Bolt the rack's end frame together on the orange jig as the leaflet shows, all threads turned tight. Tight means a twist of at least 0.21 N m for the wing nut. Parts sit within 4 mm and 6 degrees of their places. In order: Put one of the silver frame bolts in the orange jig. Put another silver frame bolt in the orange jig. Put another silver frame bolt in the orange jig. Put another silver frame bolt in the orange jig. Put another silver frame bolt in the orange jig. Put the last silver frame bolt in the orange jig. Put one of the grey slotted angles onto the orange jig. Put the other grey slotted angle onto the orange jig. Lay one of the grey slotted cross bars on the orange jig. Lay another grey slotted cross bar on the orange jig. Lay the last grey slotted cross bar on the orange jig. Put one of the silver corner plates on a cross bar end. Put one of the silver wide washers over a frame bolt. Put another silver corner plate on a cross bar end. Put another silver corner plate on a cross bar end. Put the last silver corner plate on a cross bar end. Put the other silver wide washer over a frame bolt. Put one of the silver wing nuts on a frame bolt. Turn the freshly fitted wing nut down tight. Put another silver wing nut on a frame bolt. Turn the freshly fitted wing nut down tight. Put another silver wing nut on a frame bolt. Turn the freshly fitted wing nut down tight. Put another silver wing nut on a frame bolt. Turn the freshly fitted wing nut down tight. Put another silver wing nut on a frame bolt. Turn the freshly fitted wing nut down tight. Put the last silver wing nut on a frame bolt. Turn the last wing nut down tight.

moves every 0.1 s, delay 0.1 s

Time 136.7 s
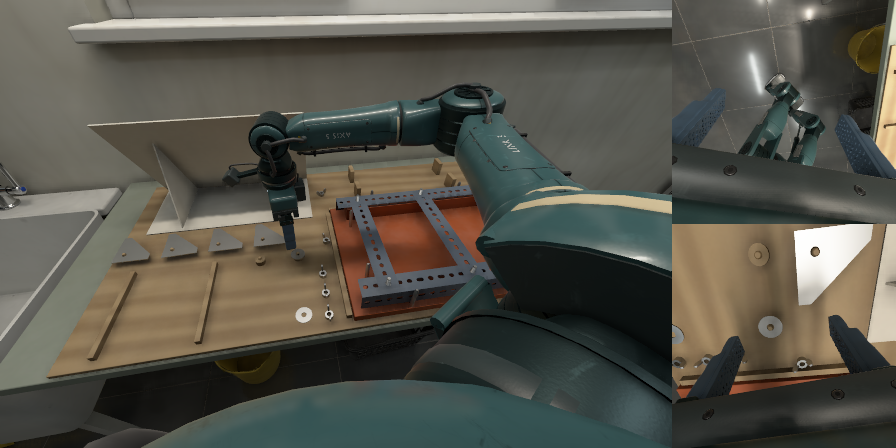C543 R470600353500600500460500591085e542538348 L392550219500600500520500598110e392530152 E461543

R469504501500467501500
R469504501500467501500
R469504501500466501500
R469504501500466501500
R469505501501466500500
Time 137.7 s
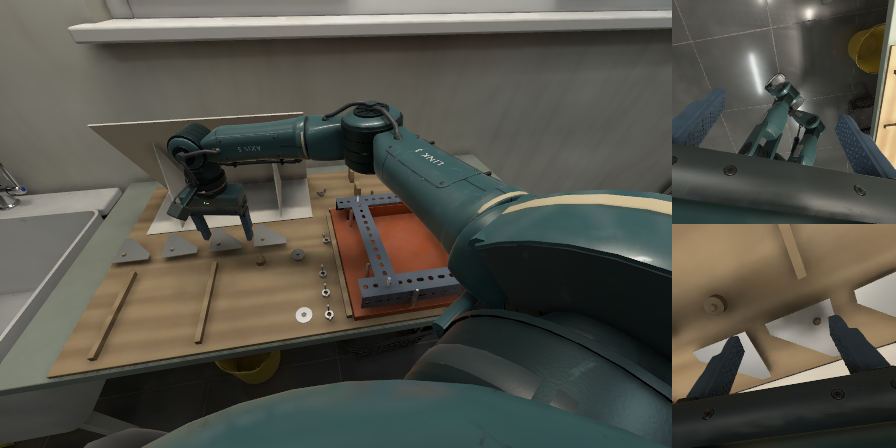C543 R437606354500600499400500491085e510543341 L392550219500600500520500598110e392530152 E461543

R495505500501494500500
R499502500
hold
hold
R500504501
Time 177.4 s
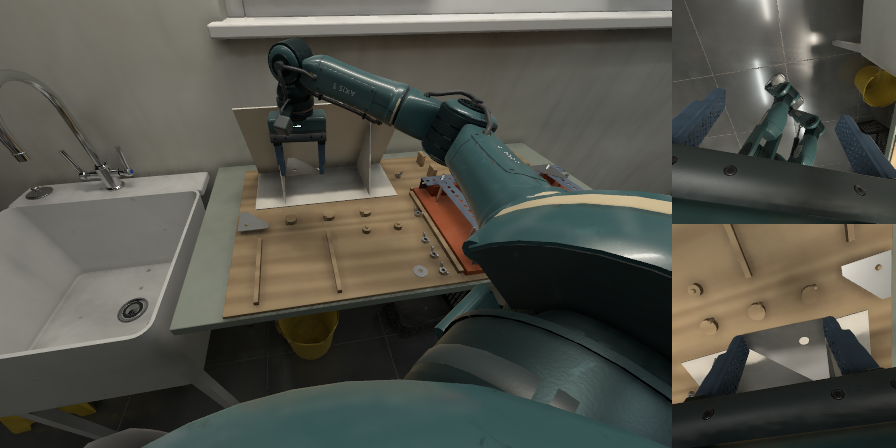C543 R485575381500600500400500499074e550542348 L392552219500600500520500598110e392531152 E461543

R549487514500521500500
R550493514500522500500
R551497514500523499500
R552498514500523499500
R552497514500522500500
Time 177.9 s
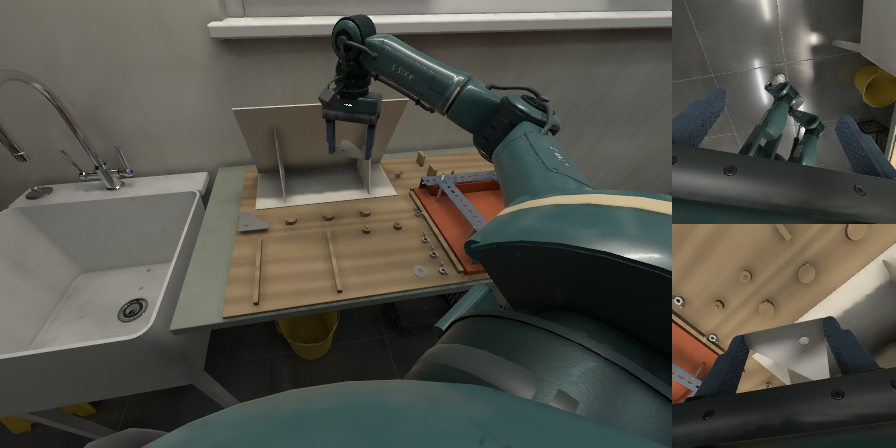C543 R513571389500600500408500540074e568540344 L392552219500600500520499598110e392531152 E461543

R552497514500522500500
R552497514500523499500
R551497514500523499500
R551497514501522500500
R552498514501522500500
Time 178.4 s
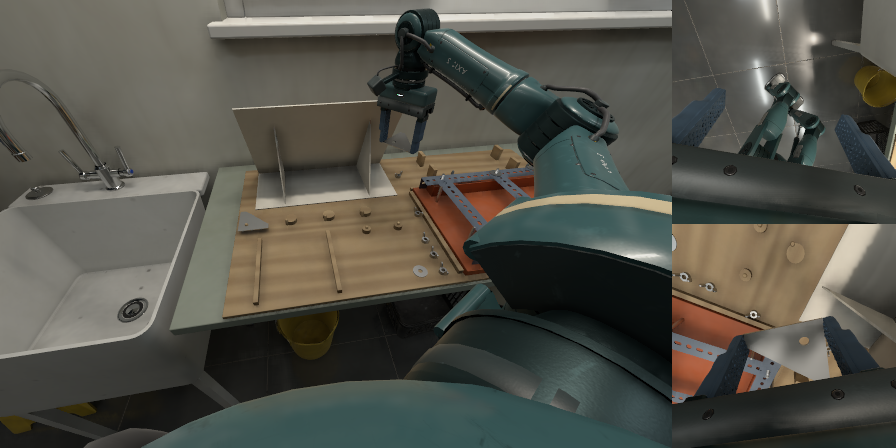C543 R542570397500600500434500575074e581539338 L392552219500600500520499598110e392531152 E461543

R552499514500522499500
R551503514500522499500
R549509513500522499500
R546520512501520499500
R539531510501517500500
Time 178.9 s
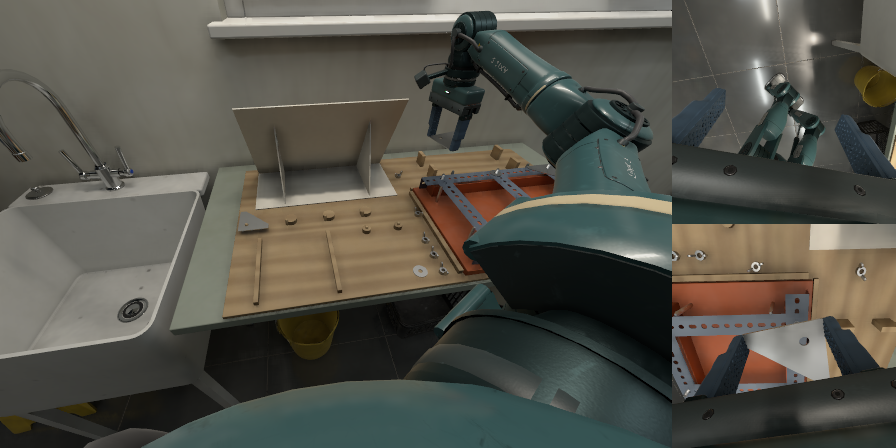C543 R569574404500600500470500595074e586539334 L392552219500600501520499598110e392531152 E461543

R528539507500512500500
R516541504500507499500
R507533502
R502521500500501500500
R501509500
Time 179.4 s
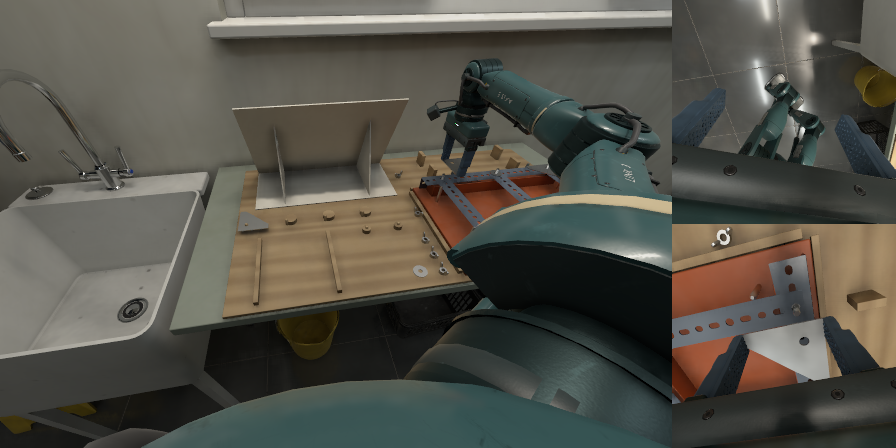C543 R577592407500600499482501598074e588543333 L392552219500600500520499598110e392531152 E461543

R500502500
hold
hold
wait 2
R497503499
R493507498
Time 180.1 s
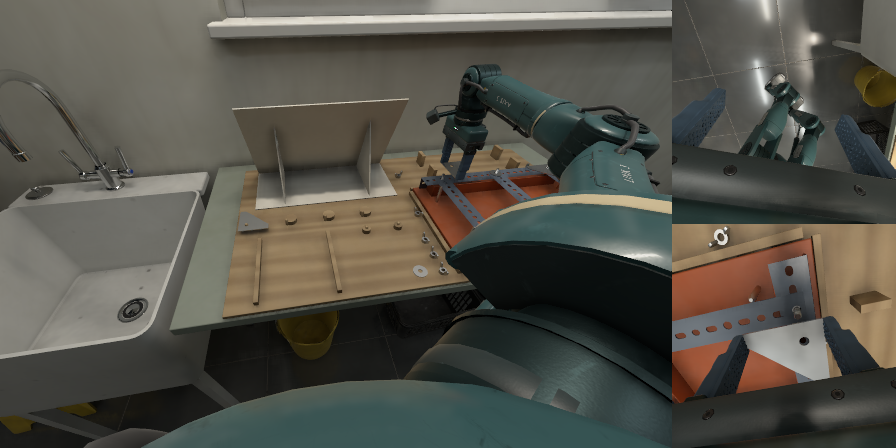C543 R577594406500600500482501598074e588543333 L392552219500600500520500598110e392531152 E461543

R491511498
R491512498
R494510498501499501500
R499507499
R501507500500500500500
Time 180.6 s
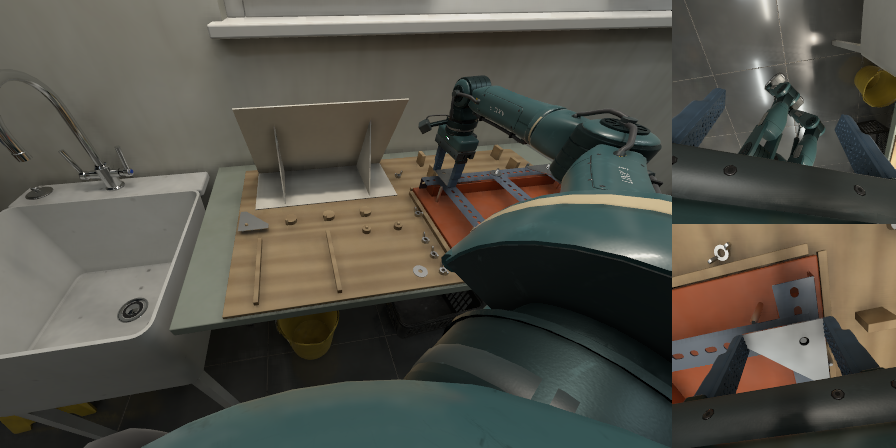C543 R574599405500600500482500598074e589544332 L392552219500600500520500598110e392531152 E461543

R500508500
R499508500
R500507500
R500504500
hold
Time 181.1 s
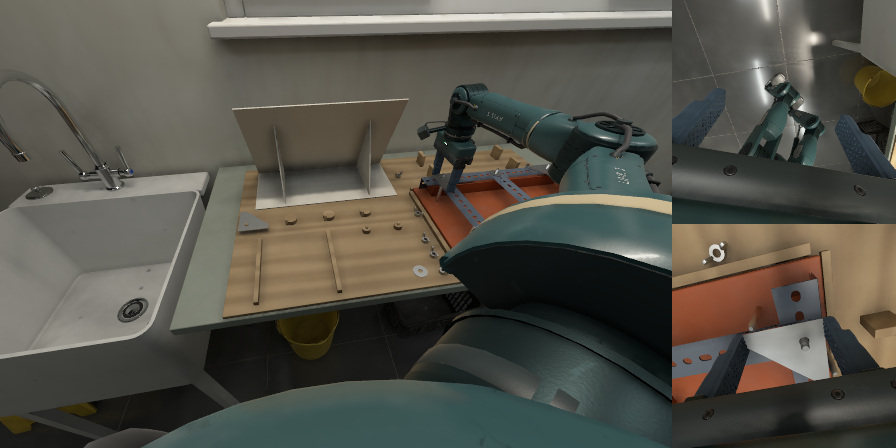C543 R573602406500600500482500598074e589544333 L392552219500600501520499598110e392531152 E461543

hold
R500500500
hold
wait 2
R501501501500500500510
R501501501500500500508
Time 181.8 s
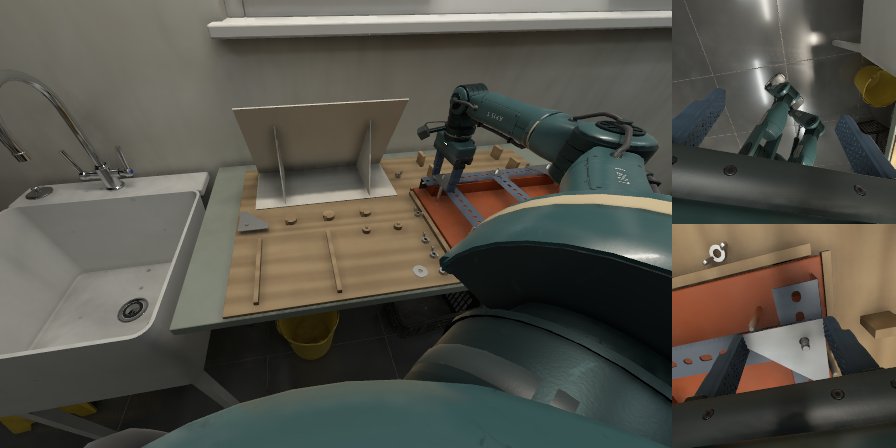C543 R573602406500600500482500598078e589544333 L392552219500600500520499598110e392531152 E461543

R500501500
hold
hold
hold
R500494500
R500485500
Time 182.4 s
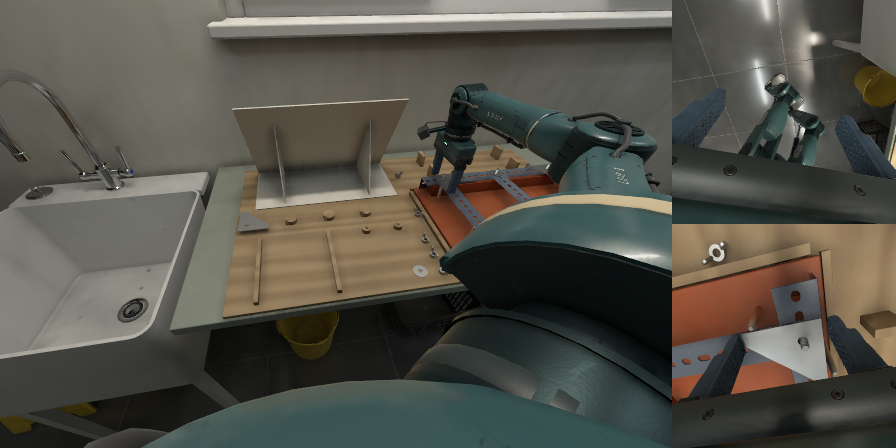C543 R573601406500600500482500598082e589544332 L392552219500600500520500598110e392531152 E461543

R500470500
R497457500500501500500
R490450498500504500500
R481451496500506501503
R470459493500510502500
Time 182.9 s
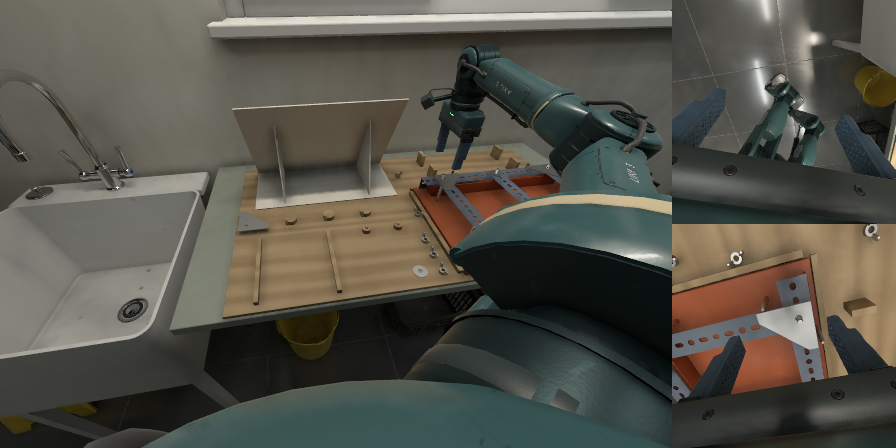C543 R569579404499600500487500599085e588541334 L392552219500600500520500598110e392531152 E461543

R459470491500514503500
R451484489500517503500
R448495488500518503500
R447502487500518504500
R448506487500519504500
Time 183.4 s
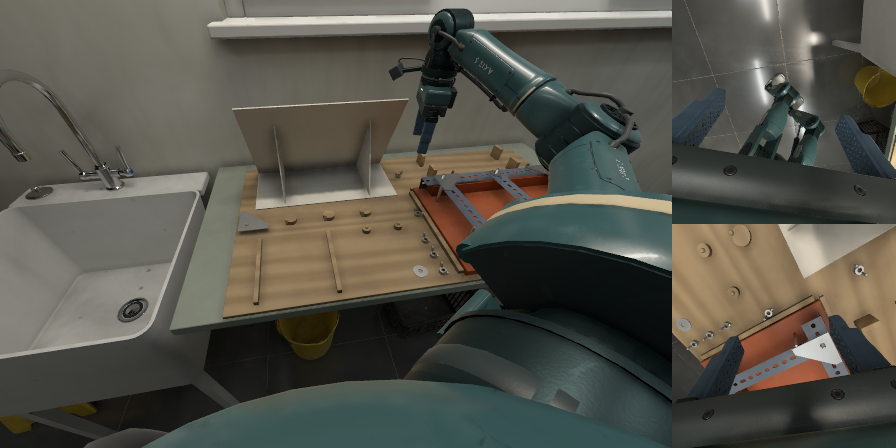C543 R543570398494600502518500598085e583541337 L392552219500600500520500598110e392531152 E461543

R447508488501519504500
R447508488501519504500
R447507488501518504500e484502509
R448506488502518504500
R448506488502519504500
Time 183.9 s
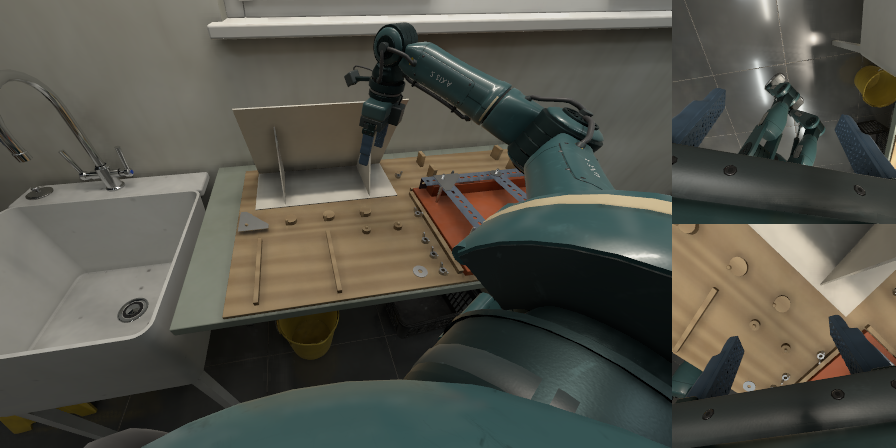C543 R514575391489599507551499586085e575543341 L392552219500600500520500598110e392531152 E461543

R448507488502519503500
R448507488502519503500
R449507488502518503500
R449507489503518503500
R449507489503519502500
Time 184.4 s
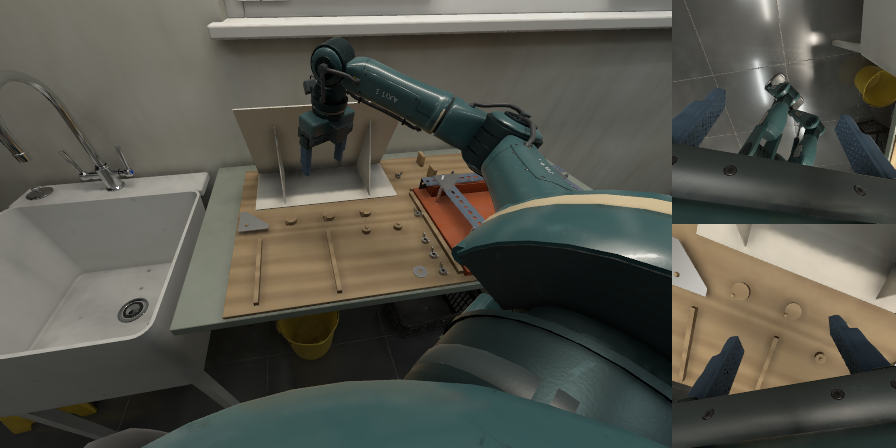C543 R486578384487598516577500563085e558547346 L392552219500600500520500598110e392531152 E461543

R448507488503519502500
R449508488503518502500
R451513488503518502500
R453519489503518502500
R458528490503515501500
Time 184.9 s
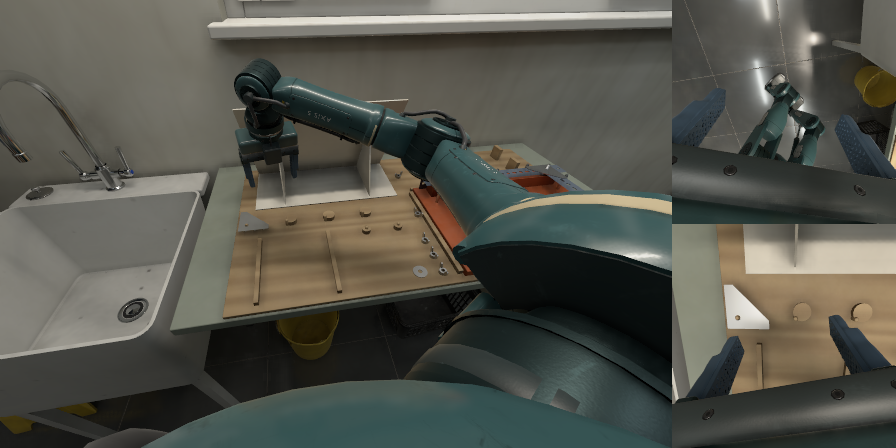C543 R458585377492596525595500532085e534550347 L392552219500600500520500598110e392531152 E461543

R465537491503512501500
R475543494502509501500
R485544496501506501500
R493534498
R498522499
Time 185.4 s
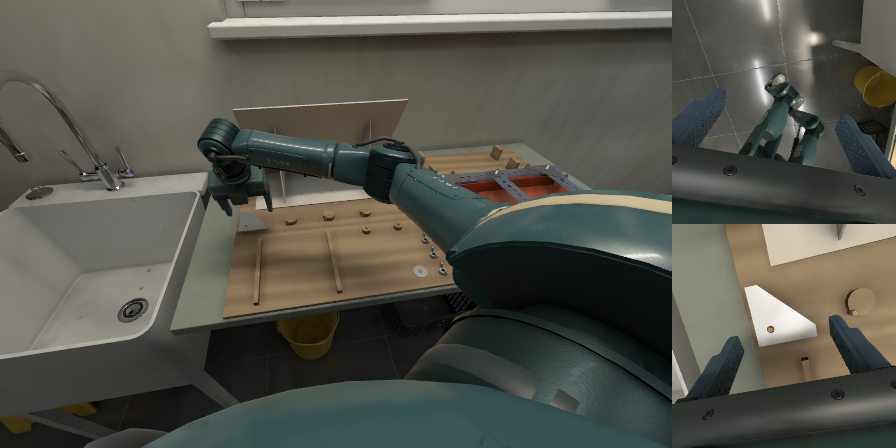C543 R446606374495596529598500518085e522559343 L392552219500600500520500598110e392531152 E461543

R500510500500500500500
hold
hold
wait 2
R500504500
R500509499
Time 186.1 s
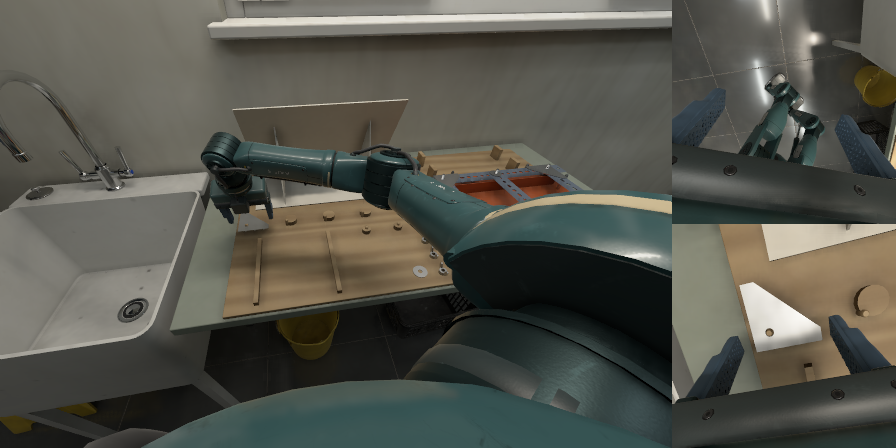C543 R446608375495596529598500518085e522560343 L392552219500600500520500598110e392531152 E461543

R501512499500501500500
R501512500
R500509500
R500505500
R500502500
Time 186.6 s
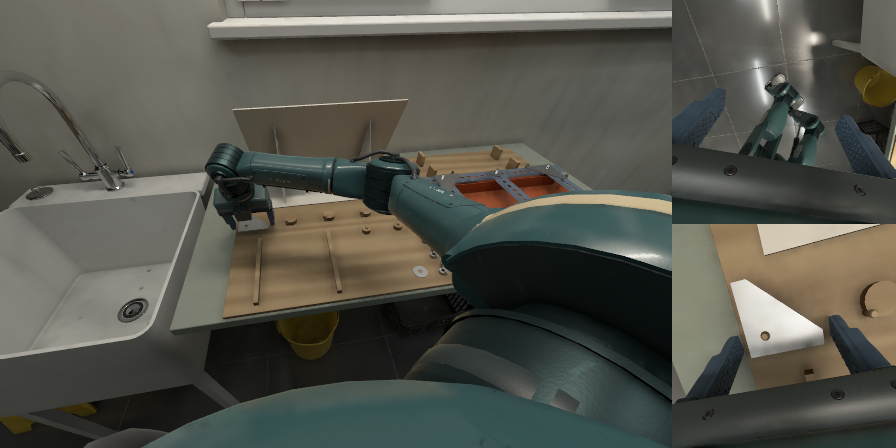C543 R446614374495596529599500517085e522563342 L392552219500600500520500598110e392531152 E461543

hold
R500500500500500500460
R500500500500500500460
R500500500500500500460
R500500500500500500490
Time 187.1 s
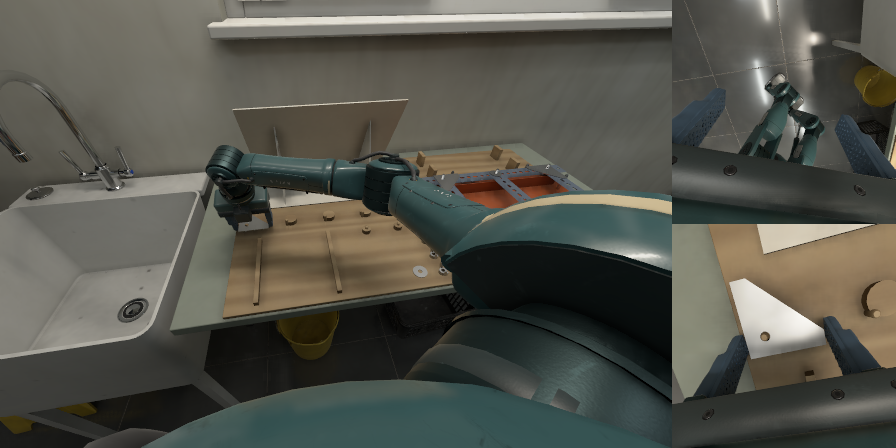C543 R446614374495596529599500517075e522563342 L392552219500600500520500598110e392531152 E461543

R500500500500500500490
R500500500500500500490
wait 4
R500493500
R500485500
R504476499
R511473497
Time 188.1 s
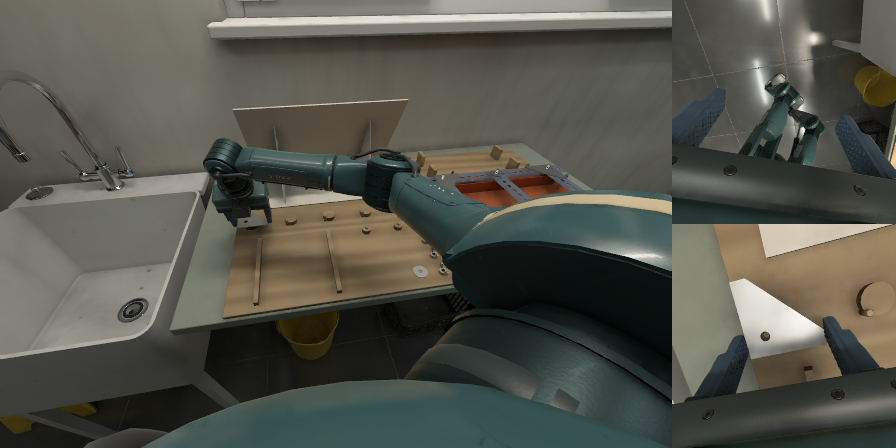C543 R447608374495596529599500517074e523560343 L392552219500600500520500598110e392531152 E461543

R527477494
R542485490
R550491487
R551493486
R551495487
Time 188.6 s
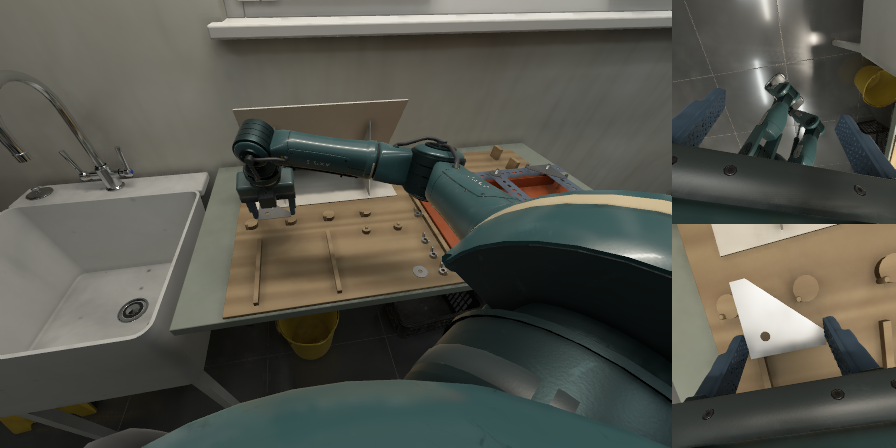C543 R469600369495595530599500517074e545558346 L392552219500600500520500598110e392531152 E461543

R551496487
R551496486
R551496486
R551497487
R551496487
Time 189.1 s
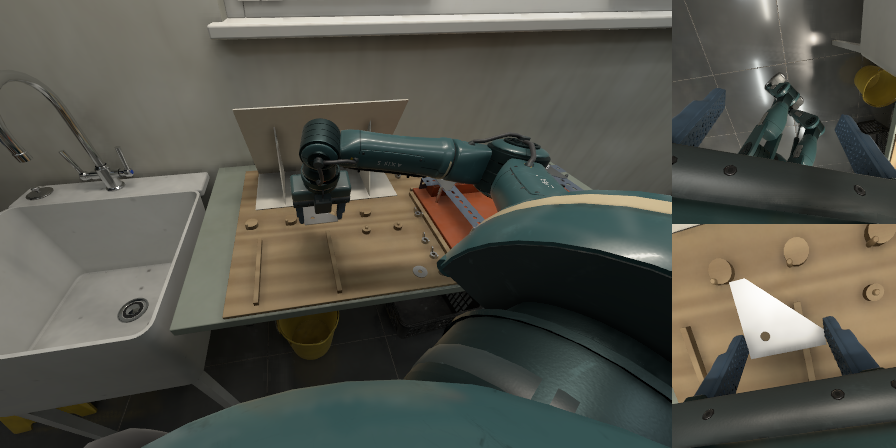C543 R497598362495595529599500517074e574553340 L392552219500600500520499598110e392531152 E461543

R551496486
R551496486500499500500
R551496487e547475463
R550496487
R550495487
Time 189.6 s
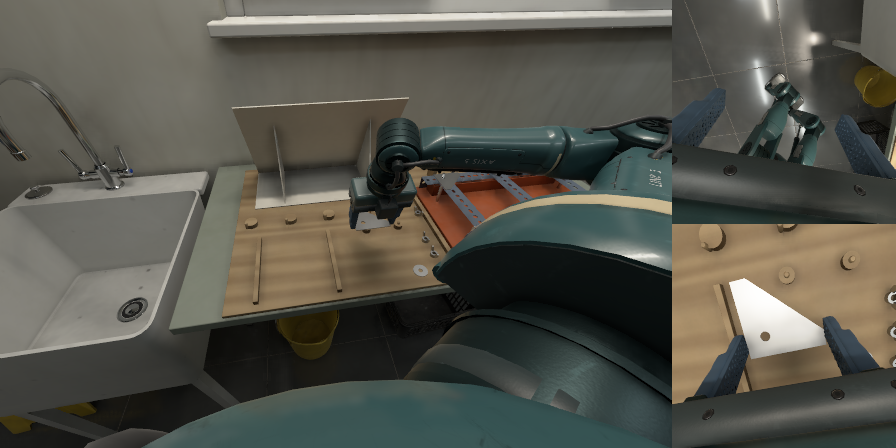C543 R525594354494595529598500518074e601537322 L392550219500600500520500598110e392530152 E461543

R551494487e532466447
R552496487500500499500
R551496487
R551496487
R551495487
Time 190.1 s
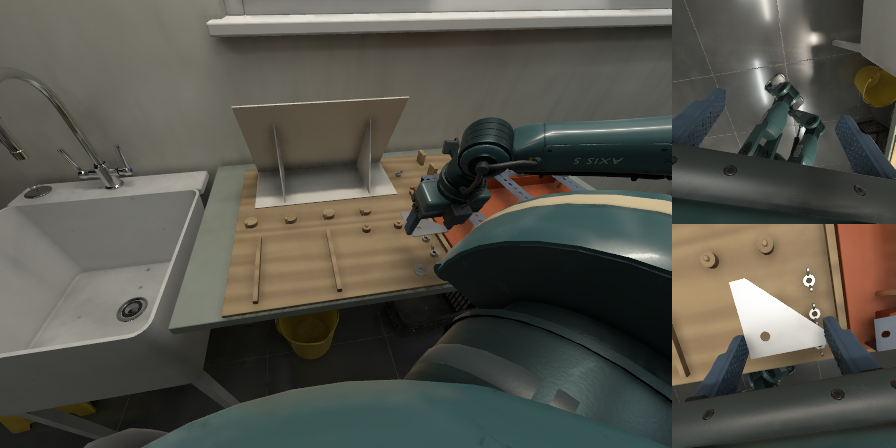C543 R553592347494595529598500518074e615520290 L392551219500600500520500598110e392530152 E461543

R552496487e504485441
R551497487e500492446
R549499488500500499500e498495453
R544501489e496497462
R531504492
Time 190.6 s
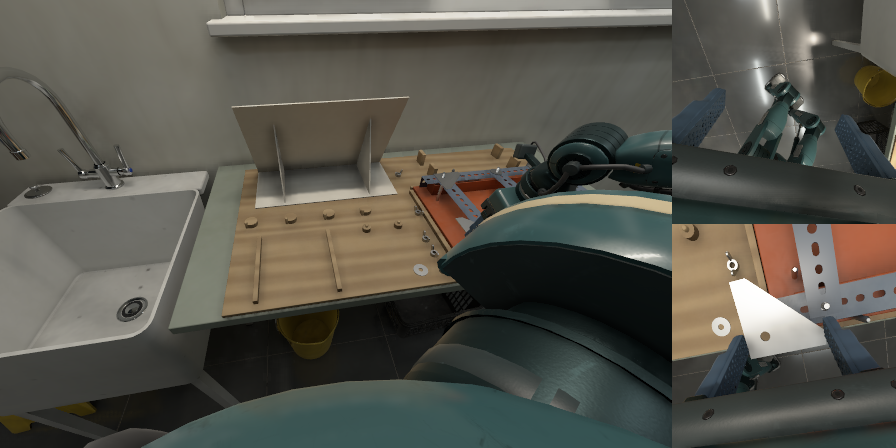C543 R579592341494595529598500518074e615515262 L392551219500600500520500598110e392530152 E461543

R519505495
R508504498
hold
R500500500
hold
R501500501
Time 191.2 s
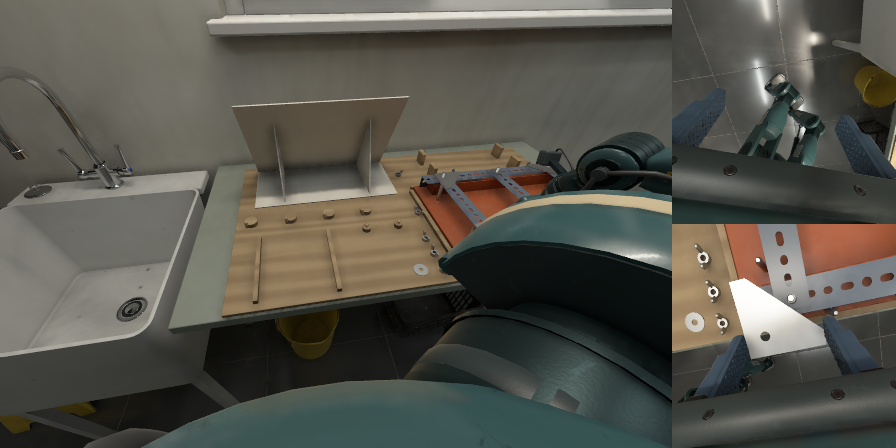C543 R584593340495595529598500518074e615515259 L392550219500600500520500598110e392530152 E461543

R504501506
R508503511
R513505517500501500500
R515507521
R511508515
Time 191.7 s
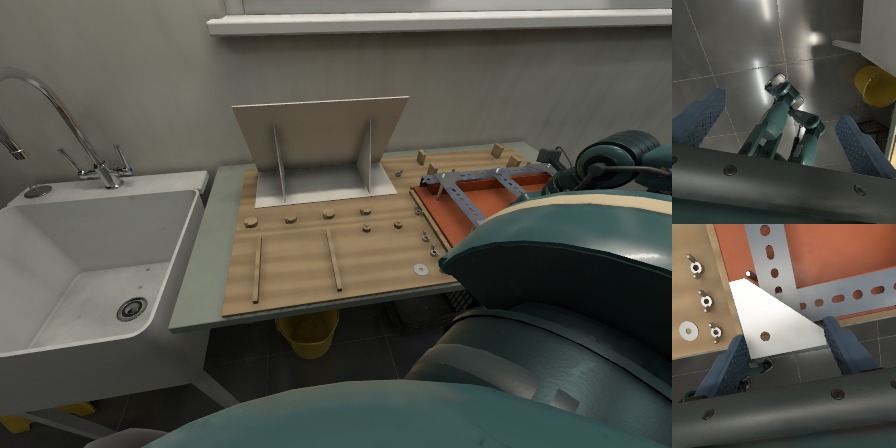C543 R589595345495596529599500517074e616517265 L392550219500600500520500598110e392530152 E461543

R505508506
R501508501
R500508500
R500509500e501505504
R500508500e502505501
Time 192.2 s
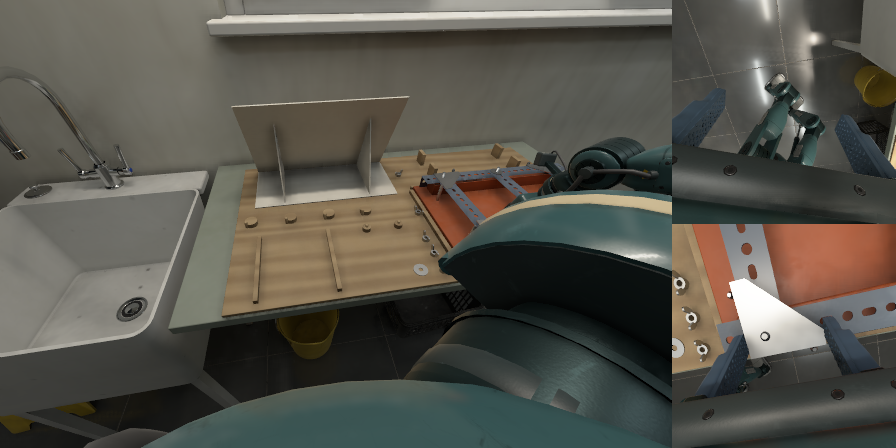C543 R591600348495596529599500517074e617518268 L392550219500600500520499598110e392530152 E461543

R500505500
hold
hold
hold
R500500500500500500510
R500500500500500500508
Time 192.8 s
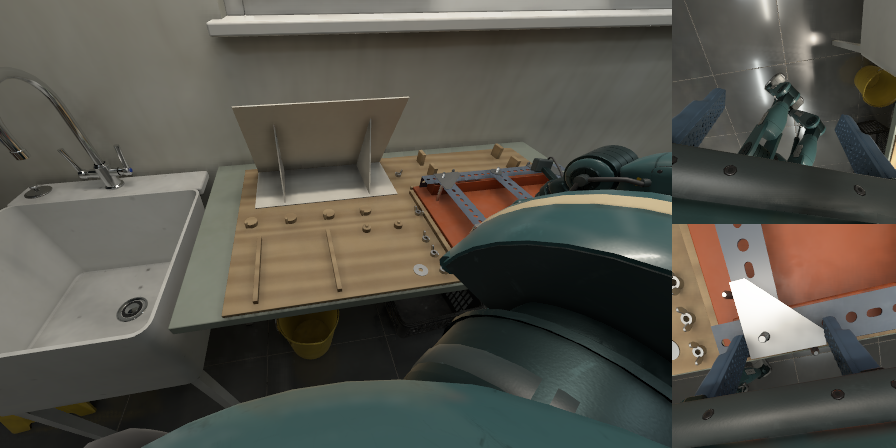C543 R591601348495595529599500517074e617519268 L392551219500600500520500598110e392530152 E461543

hold
hold
hold
hold
R500493500
R499484500
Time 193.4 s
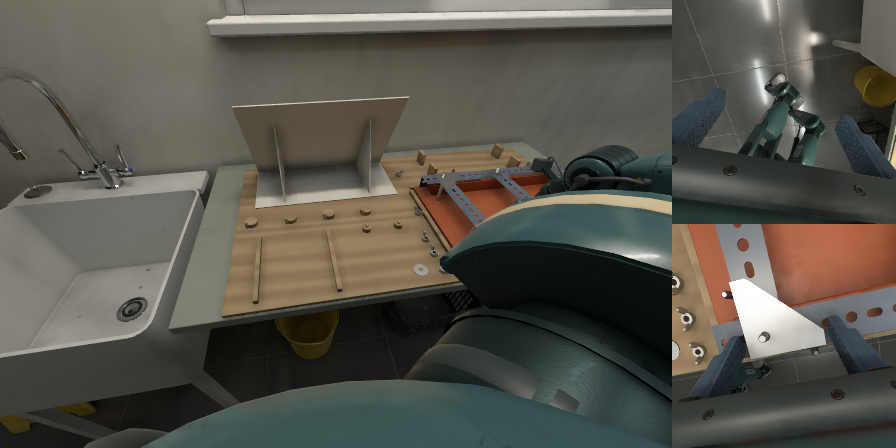C543 R591600348495595529599500517082e617519267 L392551219500600500520500598110e392530152 E461543

R493472499498500499500
R484465498497500499460
R468477495494500499460
R454495492491500499462e499496531
R448511492490500499500e499502544
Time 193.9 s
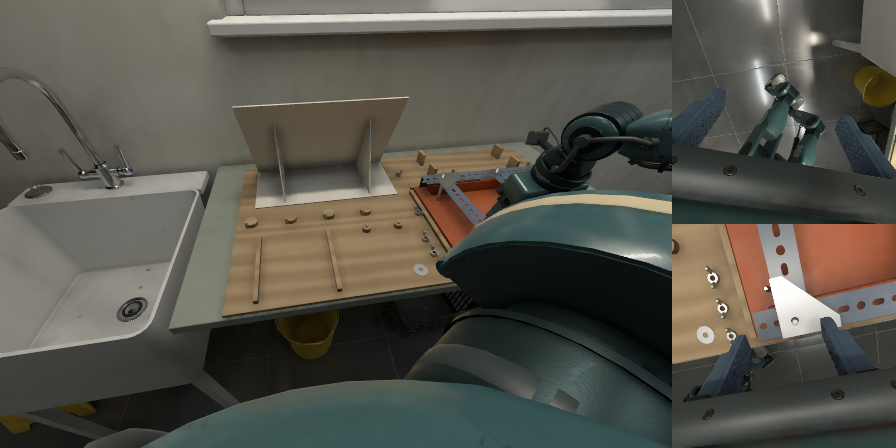C543 R578588346497598521599500517061e616514273 L392551219500600500520500598110e392530152 E461543

R449519492490500499500e497508551
R451524491490500499500
R454527492491500499500
R460532493492500499500
R469535494494500500500
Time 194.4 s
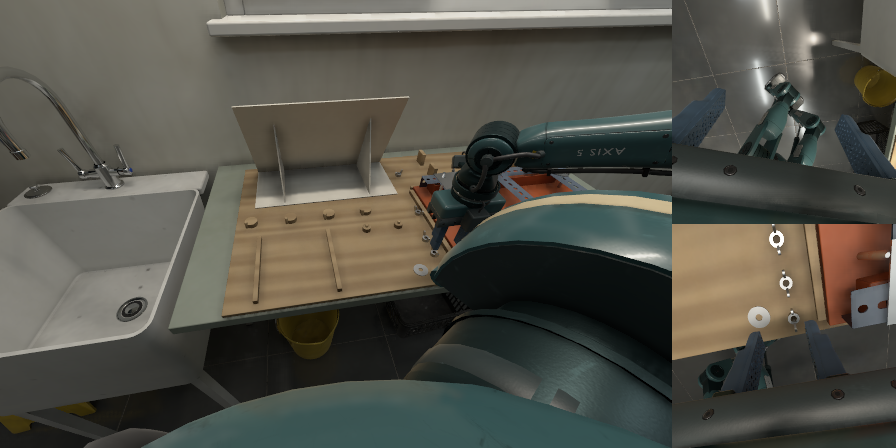C543 R552602341500600503599499517041e611522302 L392550219500600500520500598110e392530152 E461543

R482529496496500500500
R493519499
R498509500
R500503499
hold
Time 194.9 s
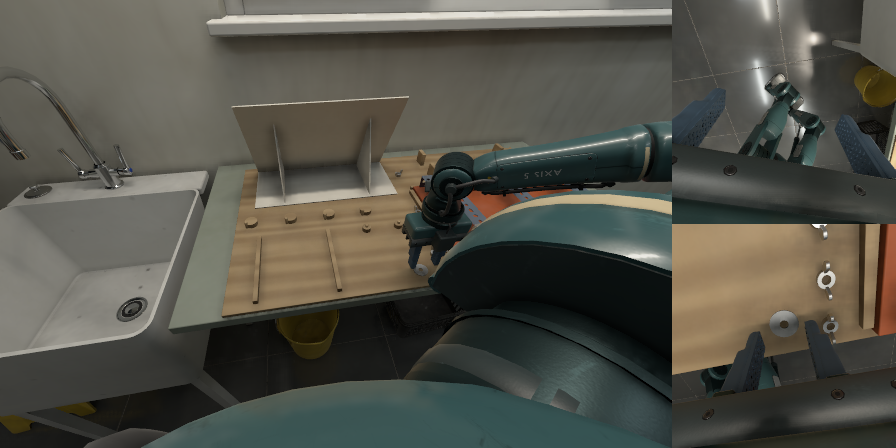C543 R547611340500600500599500517041e608527310 L392550219500600500520500598110e392530152 E461543

hold
R500506501
R500511501
R501513501
R501512500
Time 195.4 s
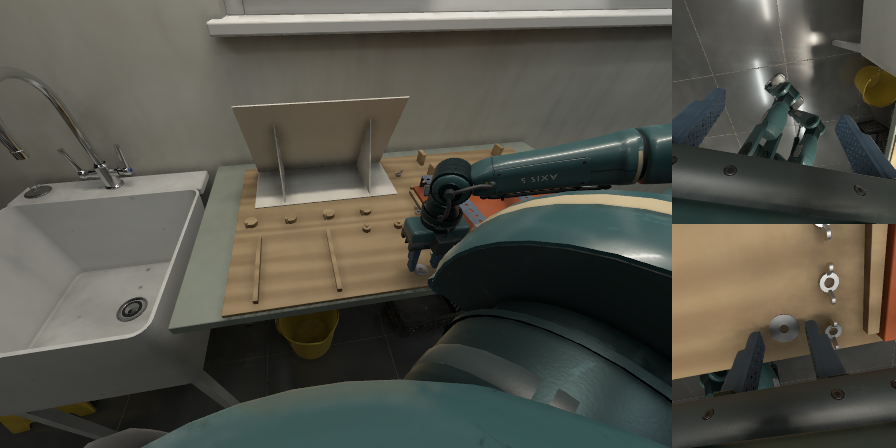C543 R547615341500600500599500517041e607528311 L392550219500600500520500598110e392530152 E461543

R500509500
R500505500
R500503500
R500503500500499500500
R500503500500499500460
hold
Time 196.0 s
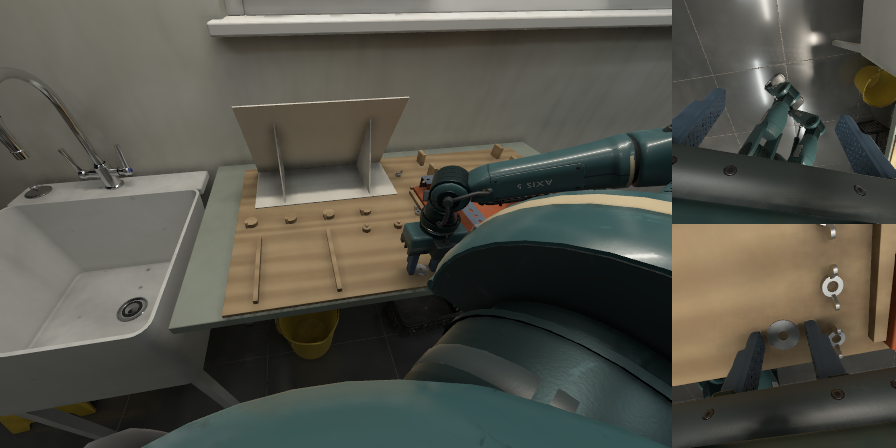C543 R547617341500600500598500518041e607528312 L392551219500600501520499598110e392530152 E461543

hold
hold
hold
hold
hold
hold
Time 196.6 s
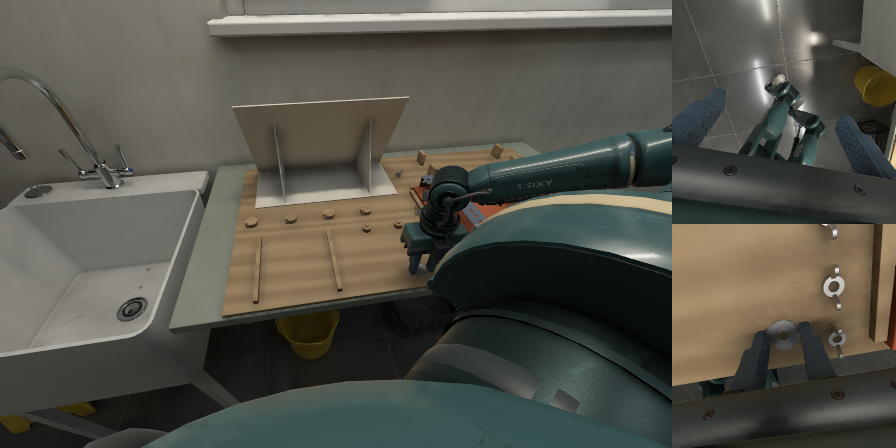C543 R547617341500600500598500518030e607528312 L392551219500600501520499598110e392530152 E461543

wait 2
R501496500
R502487501
R508473502
R516462502e509484475
R527462504e511482467
R537467505e510482463
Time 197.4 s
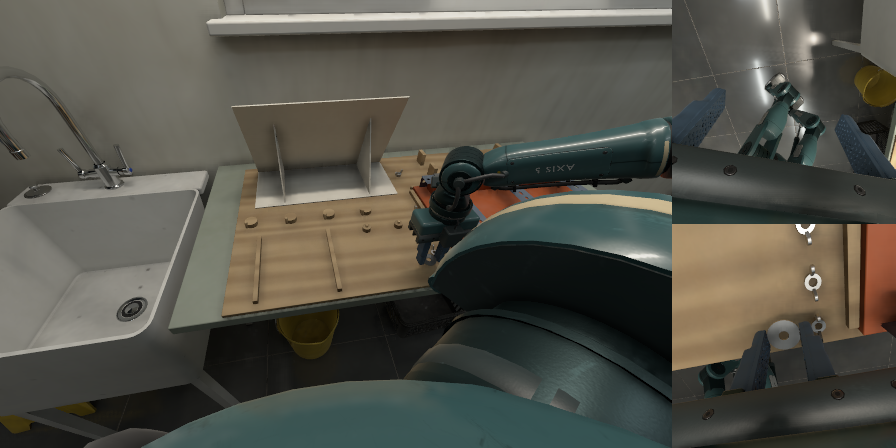C543 R552604342500600500598500518030e611521301 L392550219500600500520500598110e392530152 E461543

R544475506e508483463
R548482506500500499500e506487466
R550488507
R551492507
R552493507
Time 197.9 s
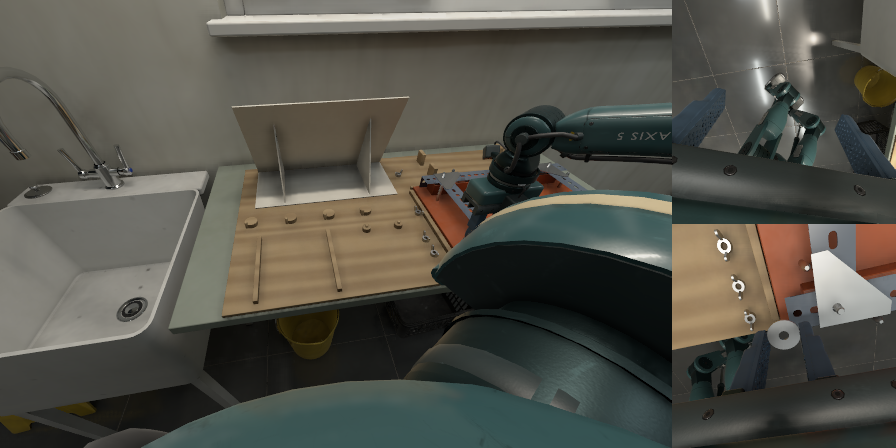C543 R577593345500600500598500518030e615515283 L392551219500600500520500598110e392530152 E461543

R552493507
R551493507e502502488
R551493507500500499500e502504492
R552494507e502505496
R551496506
